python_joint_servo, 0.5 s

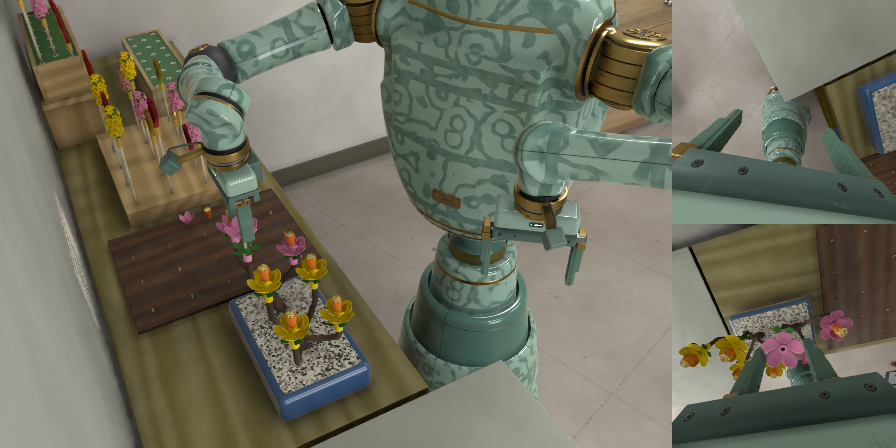R joints 79 36 -66 98 129 -134 134, 483 -182 293, 0 0 -100, -44 -90 0, 52. L joints 107 60 -108 143 -122 97 -103, 294 222 261, 0 0 -100, 41 -91 0, 110. Torso joints 387. Base. Camera 1011 473 949, -59 -51 -63, -62 79 -6
right.servo_j([1.382, 0.631, -1.150, 1.717, 2.257, -2.344, 2.341])
right.gripper.move(0.052)
left.servo_j([1.868, 1.050, -1.883, 2.500, -2.124, 1.698, -1.799])
left.gripper.move(0.110)
torso.move(0.387)
base.move(0.000, 0.000, 0.000)

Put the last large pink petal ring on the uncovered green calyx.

right.servo_j([1.293, 0.619, -1.110, 1.714, 2.174, -2.333, 2.310])
right.gripper.move(0.067)
